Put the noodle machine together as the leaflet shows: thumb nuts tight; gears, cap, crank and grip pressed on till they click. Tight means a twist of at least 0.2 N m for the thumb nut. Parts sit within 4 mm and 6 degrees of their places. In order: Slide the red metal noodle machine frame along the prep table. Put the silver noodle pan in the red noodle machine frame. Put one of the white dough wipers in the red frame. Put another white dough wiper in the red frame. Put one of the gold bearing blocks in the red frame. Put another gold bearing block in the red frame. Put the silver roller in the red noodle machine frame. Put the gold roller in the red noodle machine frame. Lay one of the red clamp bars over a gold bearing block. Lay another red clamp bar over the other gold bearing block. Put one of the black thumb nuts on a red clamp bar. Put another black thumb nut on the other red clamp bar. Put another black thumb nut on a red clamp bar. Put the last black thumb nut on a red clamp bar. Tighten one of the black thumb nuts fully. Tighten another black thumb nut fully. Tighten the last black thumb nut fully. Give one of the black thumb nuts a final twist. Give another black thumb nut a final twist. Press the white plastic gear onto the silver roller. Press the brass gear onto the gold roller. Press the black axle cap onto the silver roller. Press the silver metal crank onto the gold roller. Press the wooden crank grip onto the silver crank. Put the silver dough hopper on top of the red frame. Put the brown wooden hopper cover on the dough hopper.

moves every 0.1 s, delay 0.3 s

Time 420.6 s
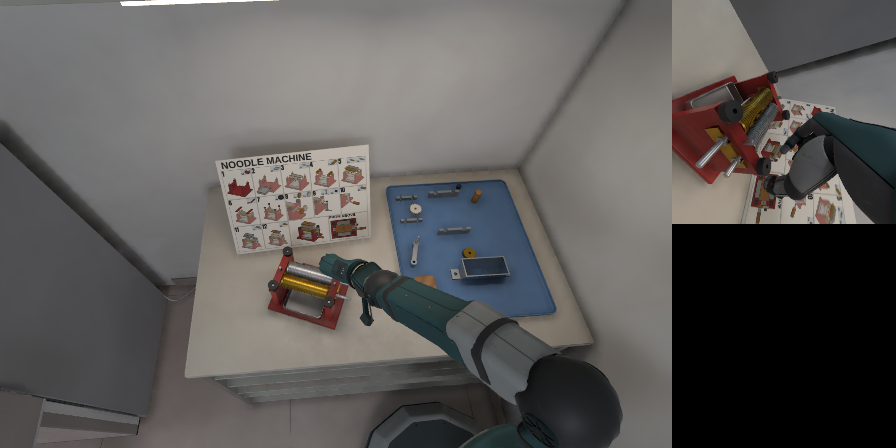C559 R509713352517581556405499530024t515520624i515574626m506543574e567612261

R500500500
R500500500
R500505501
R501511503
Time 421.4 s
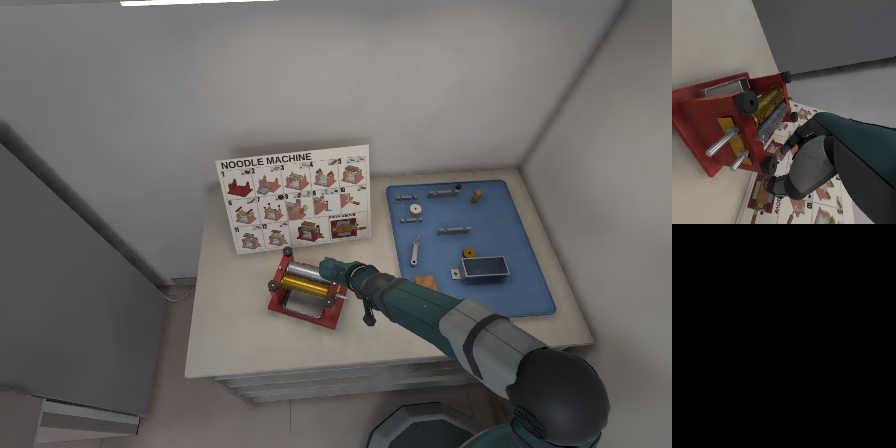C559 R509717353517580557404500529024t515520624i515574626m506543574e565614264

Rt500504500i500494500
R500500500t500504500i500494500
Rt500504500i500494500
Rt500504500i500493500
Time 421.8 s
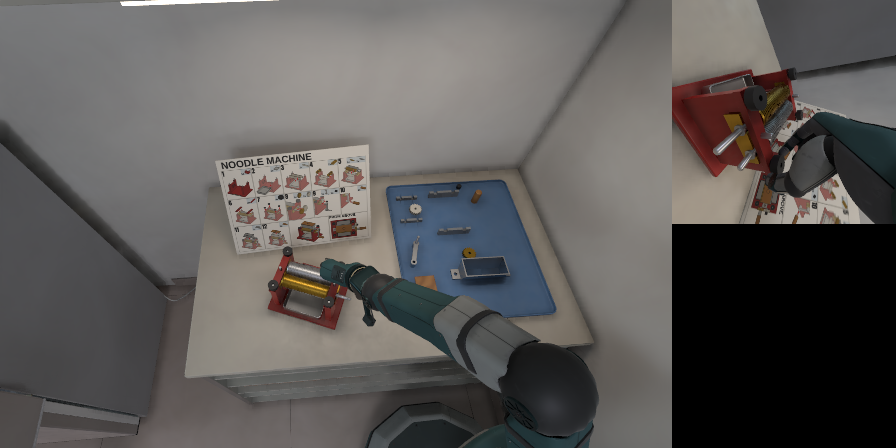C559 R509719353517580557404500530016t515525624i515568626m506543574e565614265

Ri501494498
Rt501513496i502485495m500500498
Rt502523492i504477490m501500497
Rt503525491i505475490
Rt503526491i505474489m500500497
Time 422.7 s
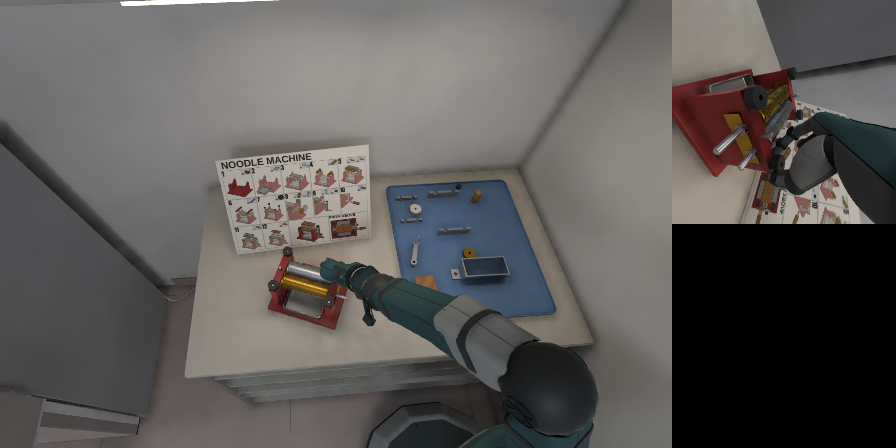C559 R509720353518581556405500530009t512529624i519562626m506543570e565615265

R502496507478529514500t509526491i505476490m500500497
R504497506482530515500
R505497505484530516500t512527491i504477491m500500497
R506498504487530517500
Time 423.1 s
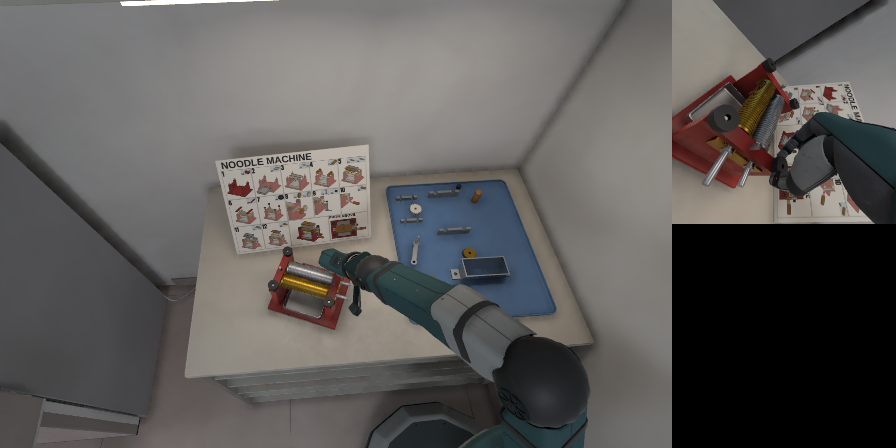C559 R508719354516596521421500561009t509528624i516561625m506543567e564616268

R507498504489530517500t516527491m500501498
R508499503491530519500
R509500503492530520500
R510500503494530523500
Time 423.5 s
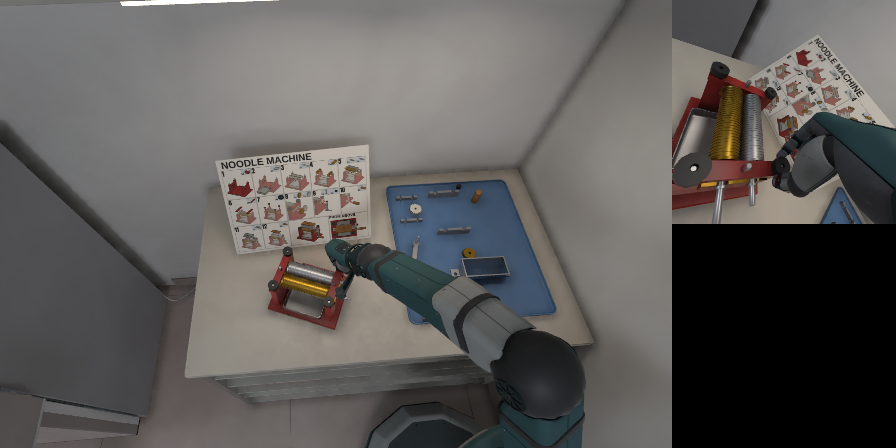C559 R508719354493600497457500590007t513530624i517560625m507544563e565616269

R512501501496530525500t497517493i503478490m500501499
R514502499499530529500t494511495
R515502496501528531500t494506498i503479490
R514501496501518522500
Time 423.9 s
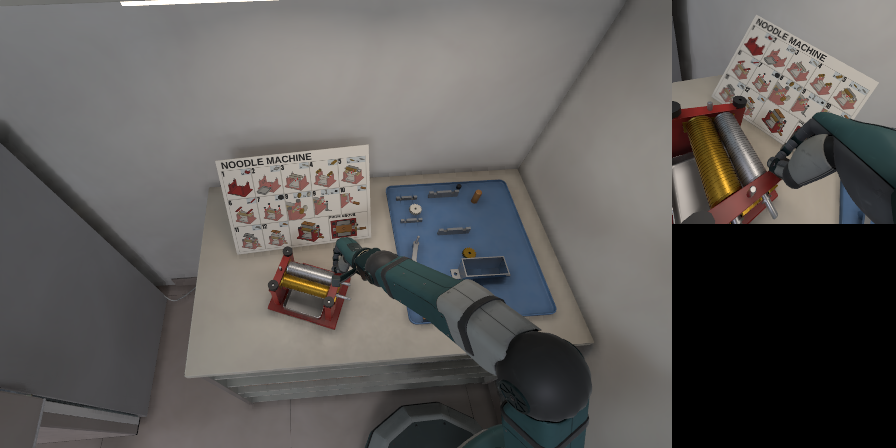C559 R507719355464593498492499600000t524549618i517555624m507545563e566615268

R512500496500508509500
Rt495507497
hold
R507499497t494502500i501485494m500499503
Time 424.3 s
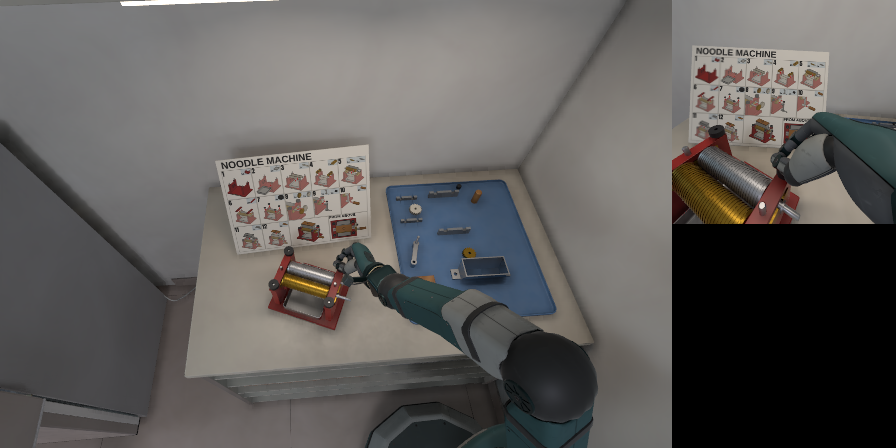C559 R508719355438578512519500598000t524548619i519554624m507545562e567615268

R503499498t493494503i499497499m500498507
R501499499500500500500t493484505i498509501m500499508
R504496498t491474505i496519501m500499507
R509493495t491472504i498520501m500500505
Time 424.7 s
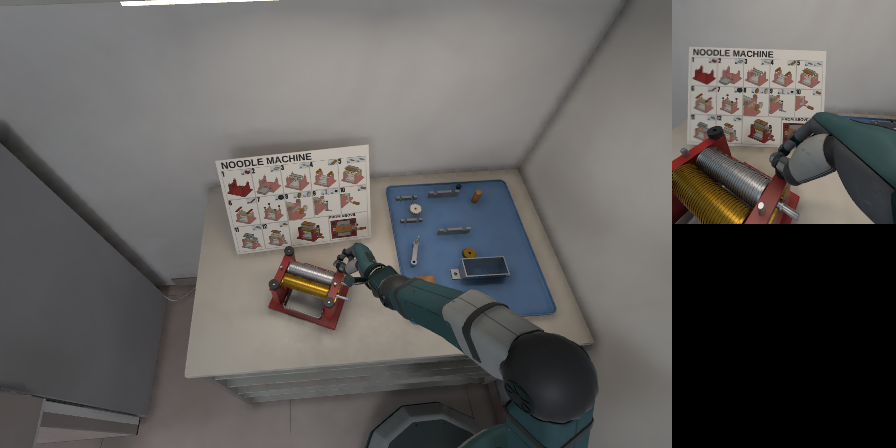C559 R509719355438578512519500598000t525547620i521554625m507544565e567615268

R509491494500500499500t489471503i497512500m500500504
R506490497500500499500t490479500
R503492499t498496500
Rt501504500
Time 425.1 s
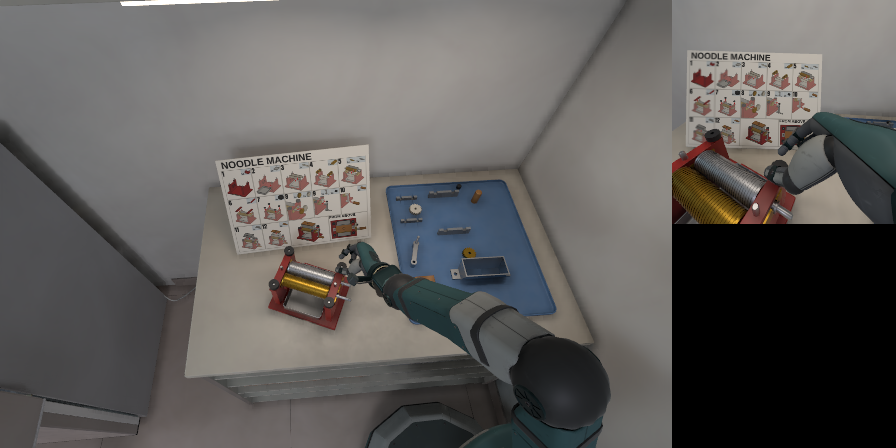C559 R511716354439578512520500598022t516521624i516573626m507543573e569614266

R501499501t502507500
R500500501
R499499499501498498500t501502500
R495493494506488488500
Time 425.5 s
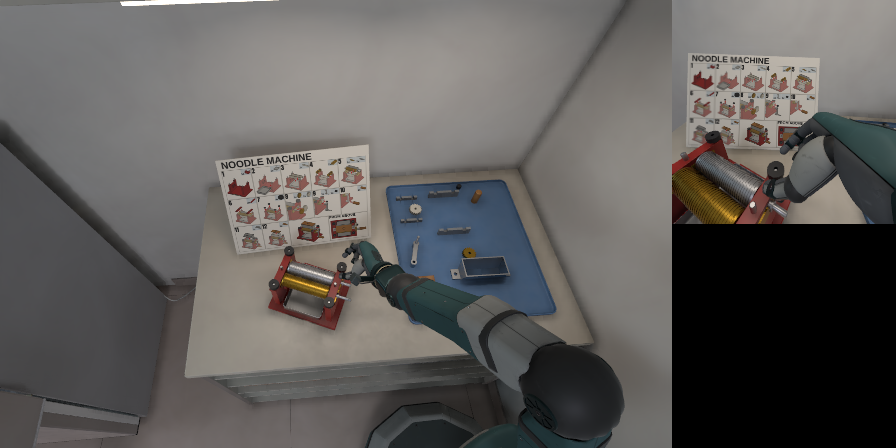C559 R512714354439578512520500598026t514518624i515574625m507543574e570613264

R490486487512476478500
R486484479516468471500
R484487474518465469500
R482491470518463469500
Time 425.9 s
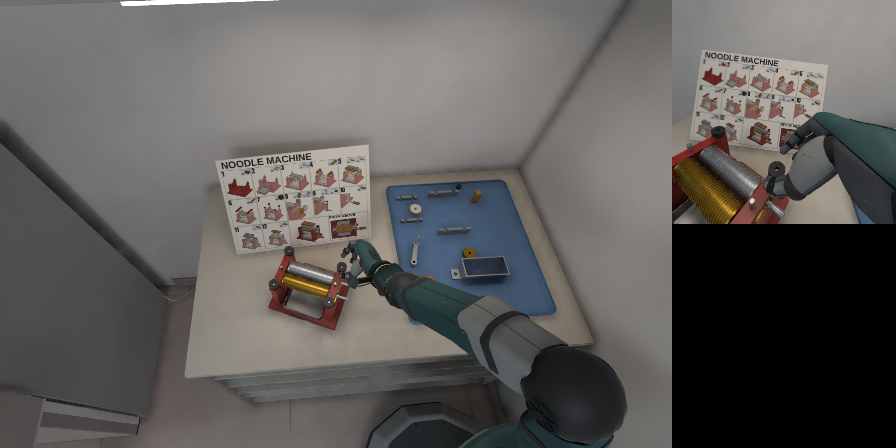C559 R510712351451586510502490599024t515519624i515574625m507543574e571612261

R482494468519462470500
R483496467520462471500
R485499467521462471500
R487504469522461472500
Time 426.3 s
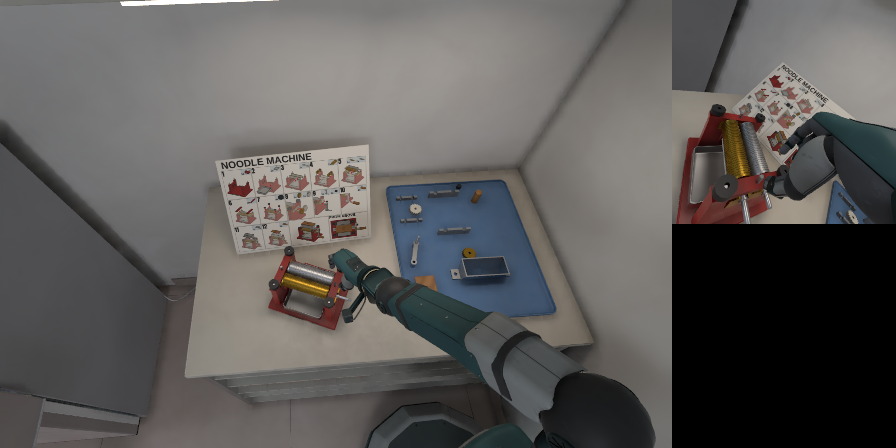C559 R505708340485597519445476580024t515520624i515574625m507543574e572609253

R489508473522463473500
R493514483518471479500
R496516492512481486500
R498512498506491493500
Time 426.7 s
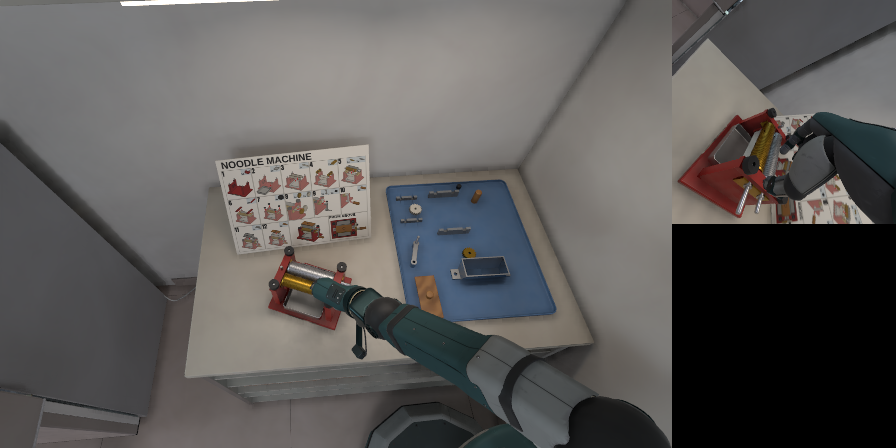C559 R502709329506588547406489532024t515520624i515574625m507543574e573608248

hold
hold
R500500499
R500501500
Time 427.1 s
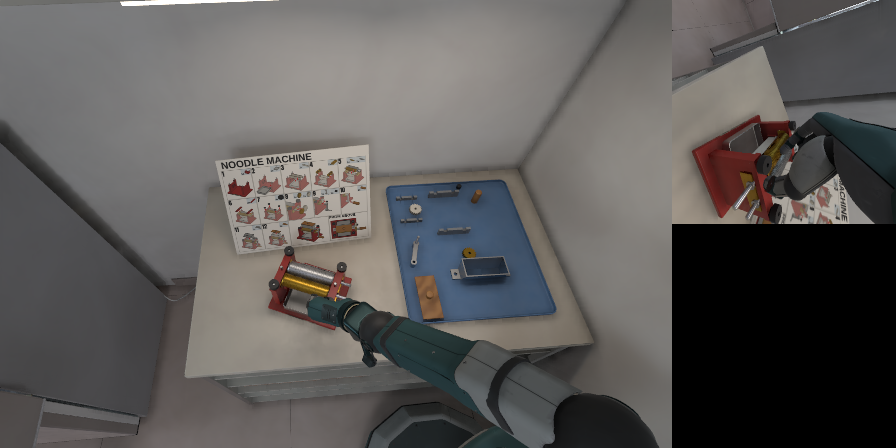C559 R501713328508581558401500514024t515520624i515574625m507543574e570608250

R500506501
R501512502
R501515503
R501512503t500504500i500495500
R501507502500500499500
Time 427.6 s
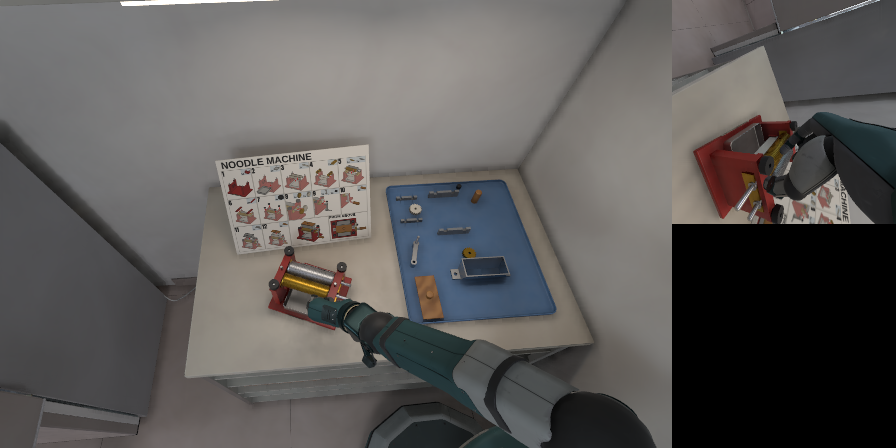C559 R501716328508581558401500515024t515520624i515574625m507543574e569609251

Rt500504500i500495500
R500501500500500500500t500504500i500495500
Ri500495500
Rt500504500i500495500
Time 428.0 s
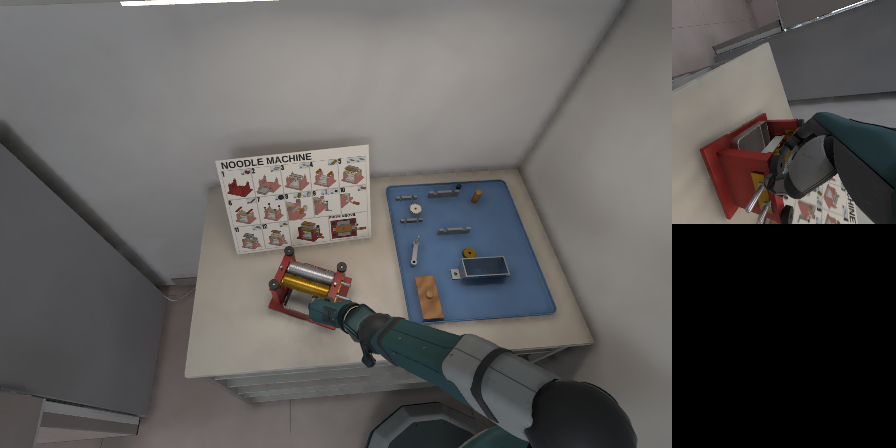C559 R501719329509581558401500515018t515523624i515569625m507543574e567610254

Rt500504500i500495500
Rt500499500i500499500
Rt501509498i502490497m500500499
Rt501519494i503481493m500500497
Rt502526492i504475490
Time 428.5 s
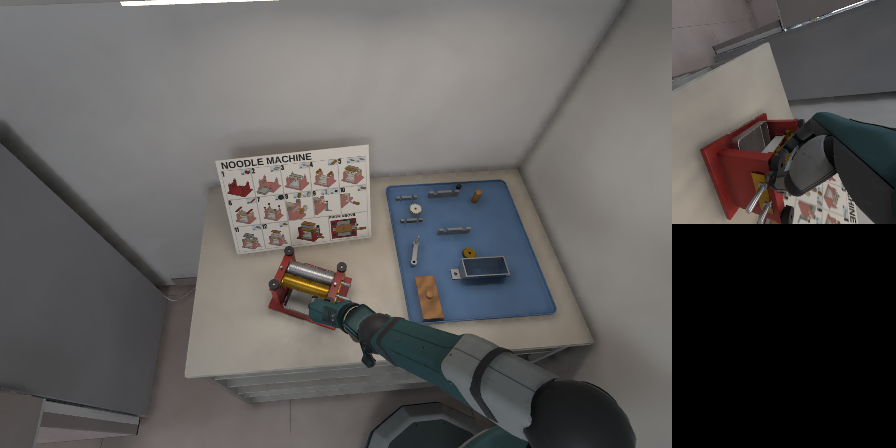C559 R501719329509581558401500515012t515527624i515564625m507543574e567610254

Rm500500497
R500499500498502501500t503525491i505475490m500500497
R500498502487511503500m500500497
R499497505477522506500m500500497
R499498505474528509500
R500499504476529510500t504525491m500500497
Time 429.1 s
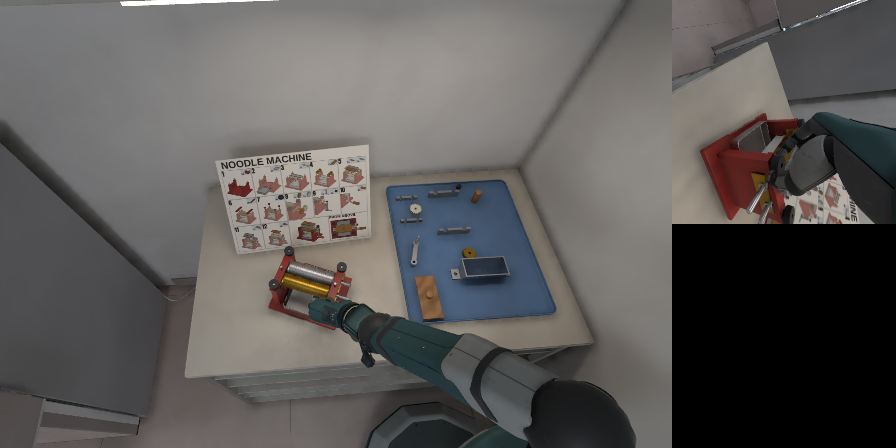C559 R501719329511587547403499525008t516528624i528559625m507544569e567610254

R501498504480529511500
R501498504483529512500t509524491i491481491m500500497
R501497504485529514500t511524491i491481490m500500497
R501497504487529515500t513523491m500501498
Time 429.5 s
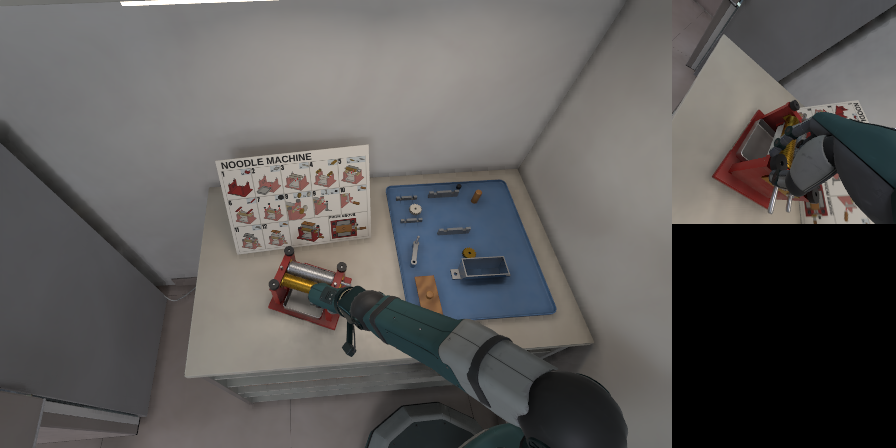C559 R501720329509599511422500562003t511531623i529555624m507544566e566611256

R504498506489529517500i496481491
R506498505490530519500
R507498504492530522500t512523491m500501499
R505499503493530524500i492480489
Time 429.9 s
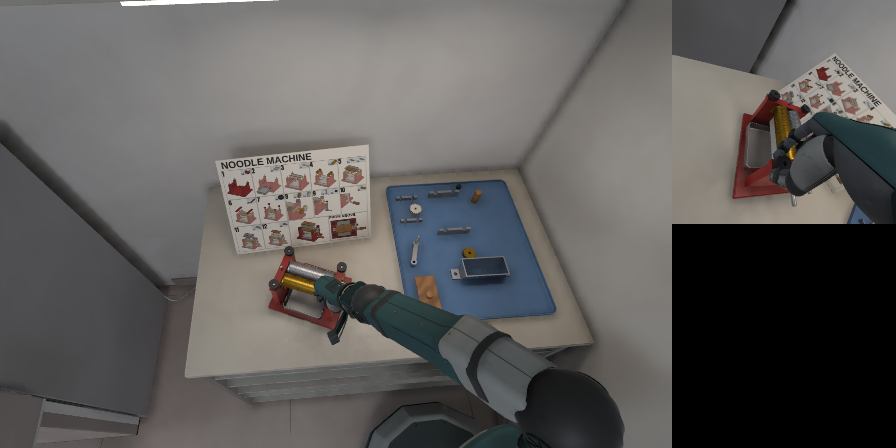C559 R501720329491599494448501586004t514531623i523557624m507544563e567611257

R504499502496530529500t503520493i489487493
R508499502497528532500t497520493i492483492
R512499501498518522500i499484493
R510501500499508509500t496513495
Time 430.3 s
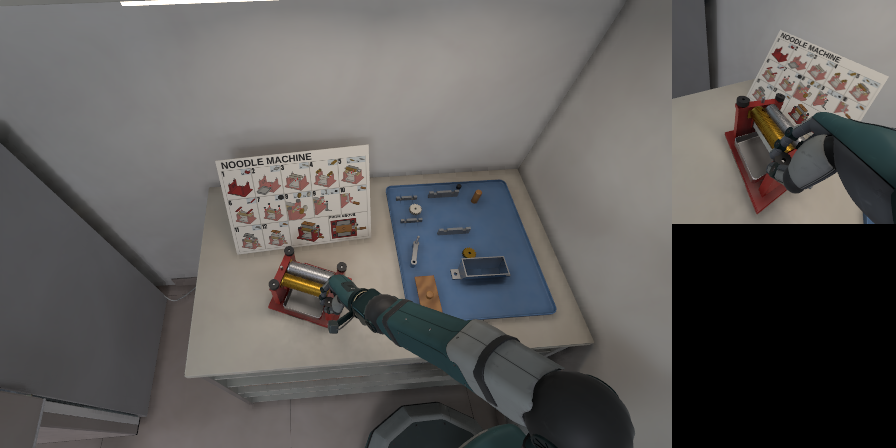C559 R500720329455589495488500599000t523542620i521552622m507545562e568611256

Rt496514495i502487494
Rt495517494i501488494
R505504499t496516494
R504506498t494507497i500496498m500500502
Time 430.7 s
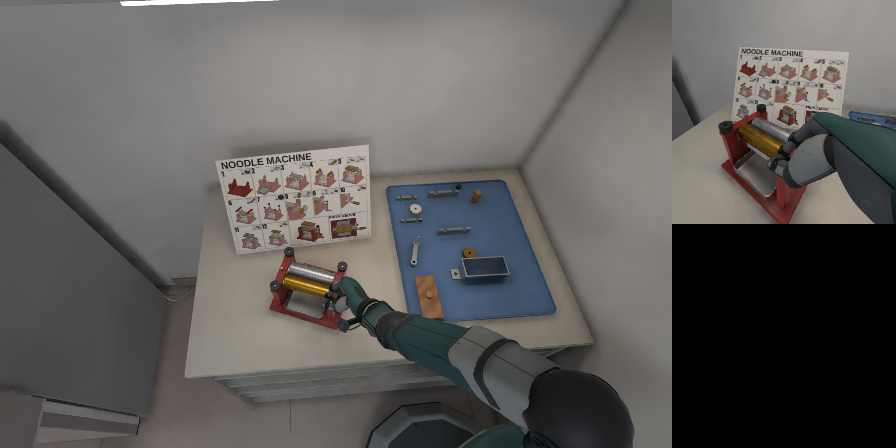C559 R501718330437578503504500600000t523541622i519547621m507545562e569610256

R503505498499500499500t492491501i499514503m500498506
R506503498t491480502i498526504m500497508
R509500499499500498500t491480502i497528504m499499508
R511495500i496530504m499500506
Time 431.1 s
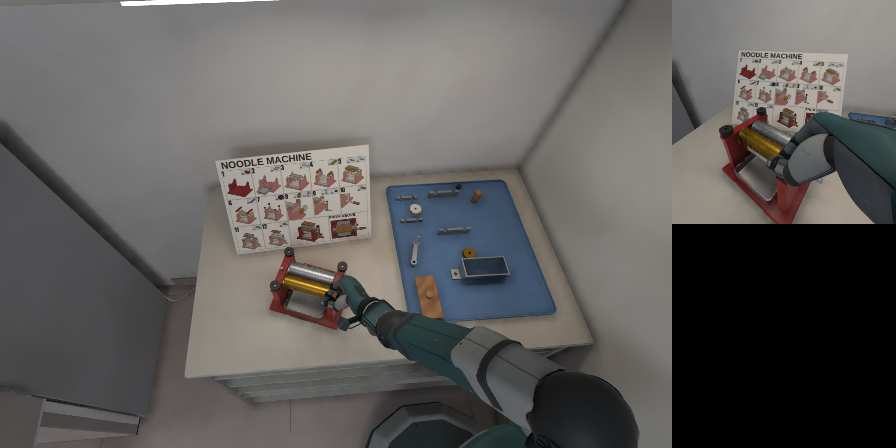C559 R500717330437578503504500600000t523539622i518548621m507545565e569610256

R508492500500500499500t499494501i497522501m500501504
R503492500t500498500i499505500
Ri500496500m500500501
Ri501493500
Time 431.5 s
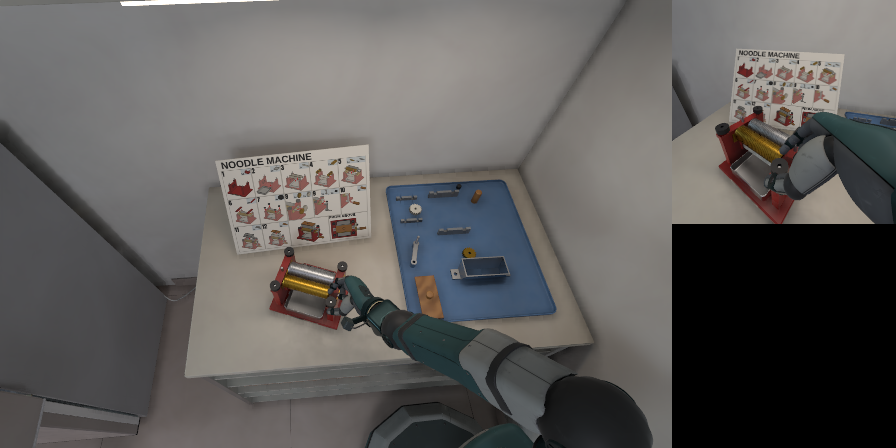C559 R504715330439579503505500600027t515520625i514581625m506543574e571609253

R501500501500500500500i501495500
R499498500501498499500
R493493502506490492500
R485487504513481484500
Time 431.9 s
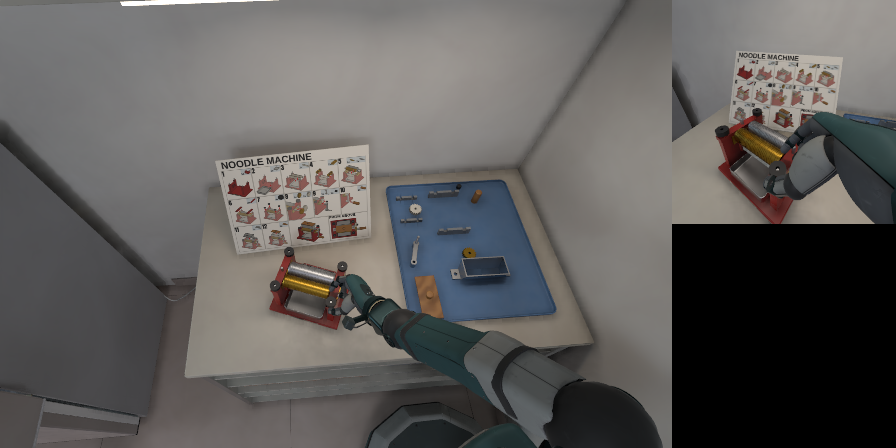C559 R504715330439579503505500600024t515520624i515575625m506543574e572609253

R476485506517473478500
R468486507519469475500
R463489507521467475500
R461491506522467476500
